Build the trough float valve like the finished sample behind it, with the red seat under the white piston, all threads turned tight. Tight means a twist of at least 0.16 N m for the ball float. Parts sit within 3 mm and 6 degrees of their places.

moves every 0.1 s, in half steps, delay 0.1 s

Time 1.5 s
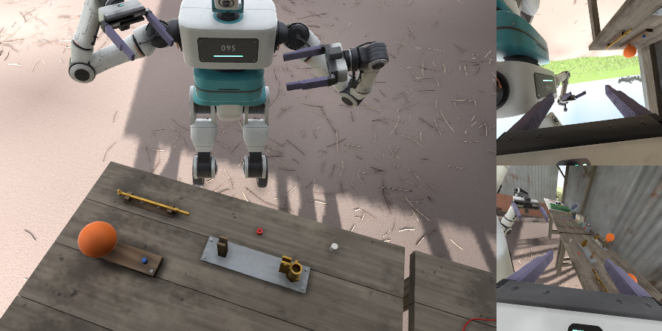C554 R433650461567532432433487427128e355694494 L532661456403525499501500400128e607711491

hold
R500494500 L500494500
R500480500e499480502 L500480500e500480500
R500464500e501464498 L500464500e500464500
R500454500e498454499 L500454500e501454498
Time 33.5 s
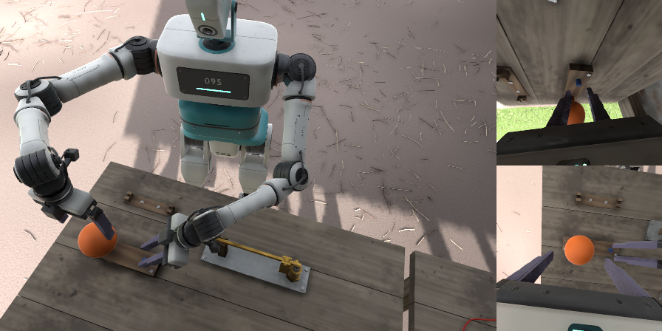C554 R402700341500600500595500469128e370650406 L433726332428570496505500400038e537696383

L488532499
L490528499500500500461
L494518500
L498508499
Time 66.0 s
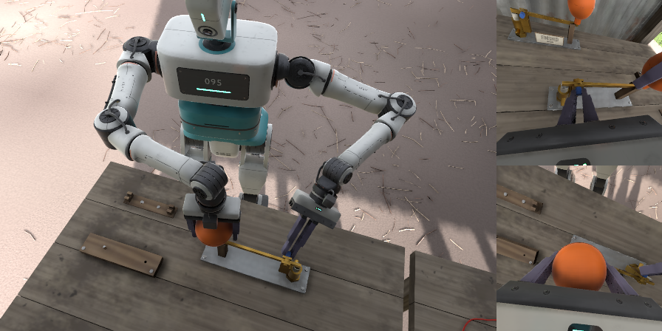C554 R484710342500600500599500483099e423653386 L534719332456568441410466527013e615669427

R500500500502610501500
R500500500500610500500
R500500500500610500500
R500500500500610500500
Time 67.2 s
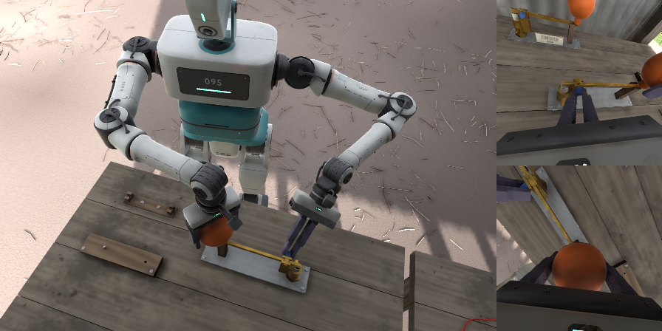C554 R484711342500600500411500455099e423652386 L534719332456568441410466527013e615669427

R500500500501612498500e501510498
R500500500501612498500
R500500500500610500500
R500500500500610500500
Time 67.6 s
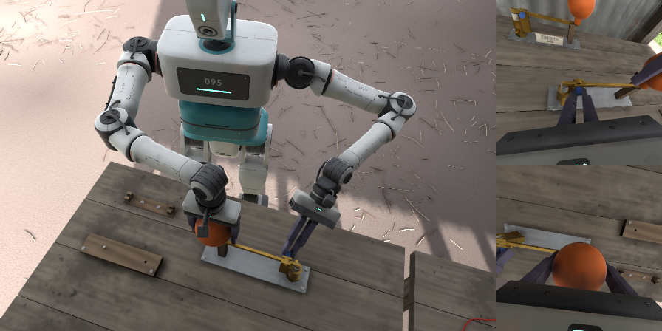C554 R484711342500600500407500536099e424653386 L534719332456568441410466527013e615669427

R500500500500610500500
R500500500500610500500
R500500500500610500500
R500500500500606500510
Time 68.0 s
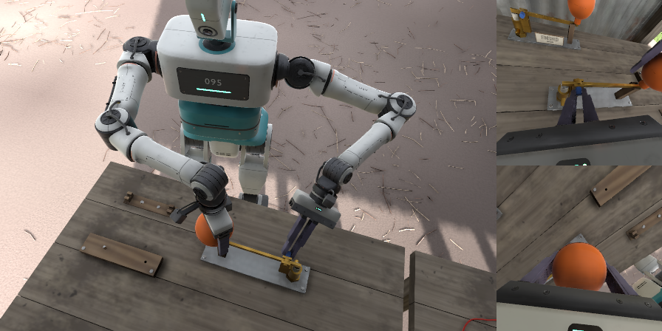C554 R484711343500600500464500593099e424654386 L534719332456568441410466527013e615669427

R500500500500584500500
R500500500500556500500
R498500499500528500500
hold
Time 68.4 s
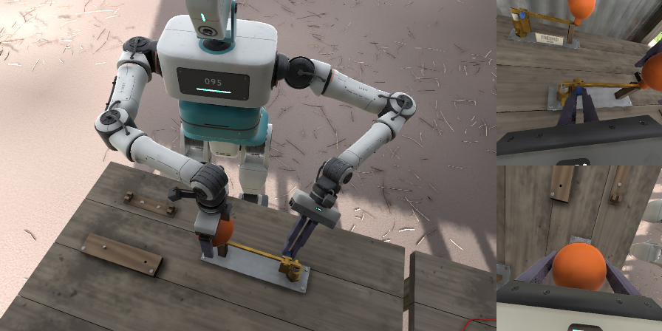C554 R484711343500600500525500597109e424654386 L534719332456568441410466527013e615669427

hold
hold
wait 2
R500500500500454500500
R500500500500410500500
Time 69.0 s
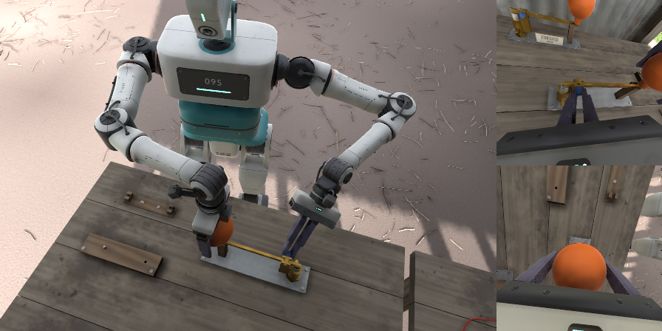C554 R484711342500600500529500596109e423654386 L534719332456568441410466527013e615669427

R501500498500392500500
R501500498500390500500
R502500501500390500500
R500500500500390500500
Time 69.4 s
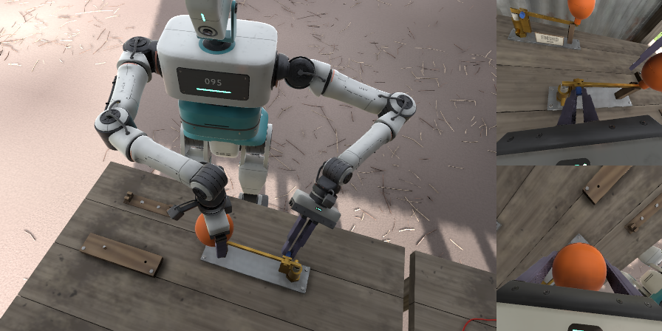C554 R484711342500600500456500590109e424653386 L534719332456568441410466527013e615669427

R500500500500390500500
R500500500500390500500
R500500500500390500500
R500500500501390498500
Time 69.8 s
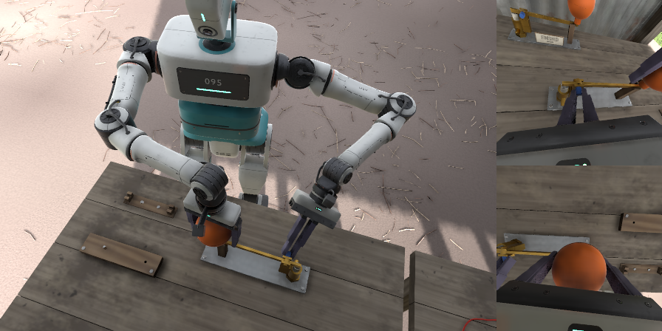C554 R484711343500600500404500529109e424653386 L534719332456568441410466527013e615669427

R500500500501392498500
R501500498500392500500
R501500498500390500500
R500500500500390500500
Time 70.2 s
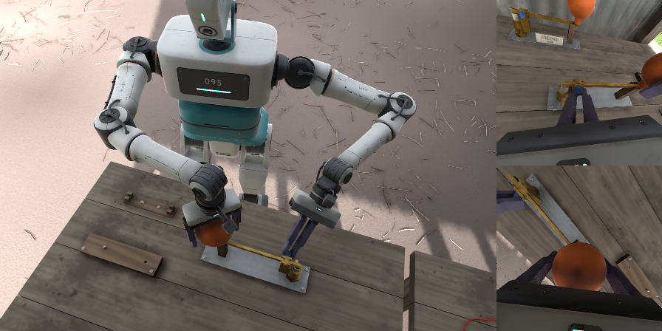C554 R484711342500600500414500449109e424653386 L534719332456568441410466527013e615669427

R498500499498390499500
R498500499498390499500
R500500500500390500500
R500500500500396500486
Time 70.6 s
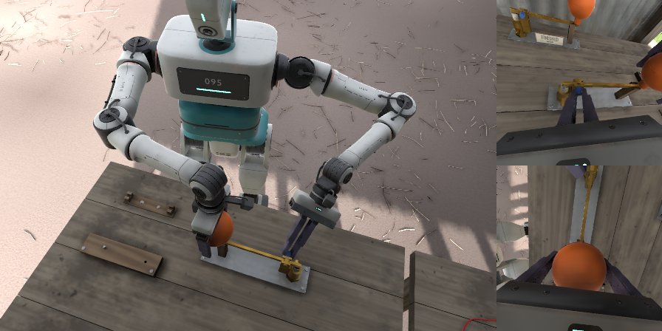C554 R484711342500600500479500402109e423652386 L534719332456568441410466527013e615669427

R500500500500430500500
R500500500500470500500
R500500500500508500500
R500500500500536500500
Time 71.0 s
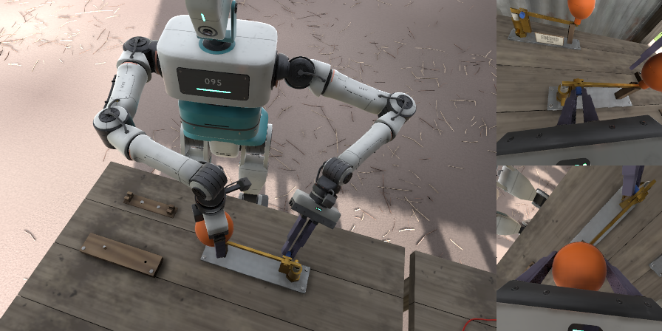C554 R484711342500600500532500405109e423652386 L534719332456568441410466527013e615669427

R500502500502566501500
R500502500502588501500
R500502500500598500500
R500502500500600500500
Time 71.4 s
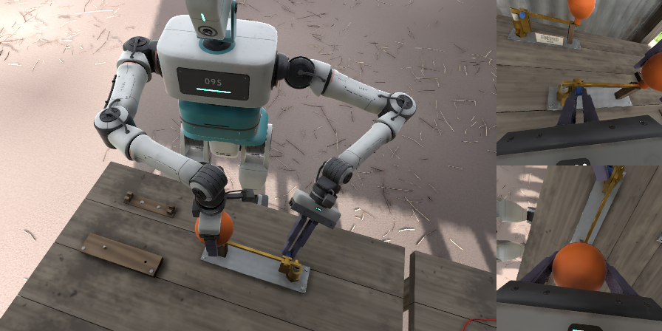C554 R484711342500600501487501401099e424652386 L534719332456568441410466527013e615669427

R500502500500600500500e502508499
R500502500500600500500
R500502500500600500500
R500502500500600500500
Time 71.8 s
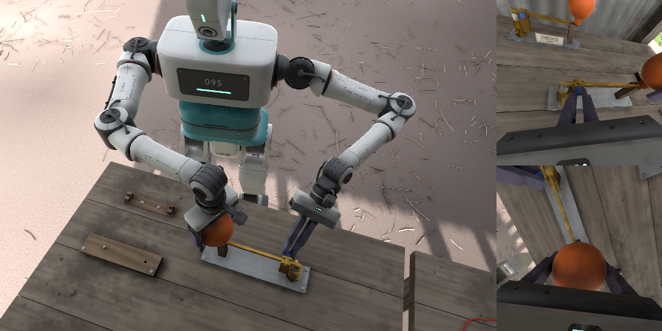C554 R484711342500600500423500437099e423653386 L534719332456568441410466527013e615670427

R500502500500600500500
R500500500500600500500
R500500500500600500500
R500502500500600500500
